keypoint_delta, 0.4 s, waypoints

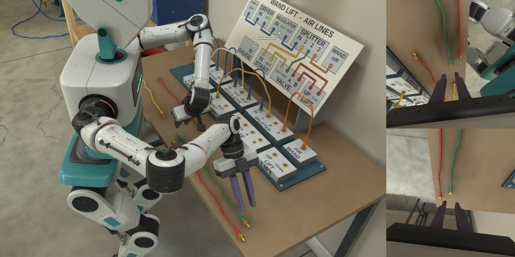R 171 899 654, 27 83 -48, 89 -3 45, 27. L -41 900 1040, -26 84 48, -88 1 -48, 27. Base. Camera 1783, 0 67 75, 100 0 0

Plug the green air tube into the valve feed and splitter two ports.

R494507501501495493500497495 L497506495497497505497498504
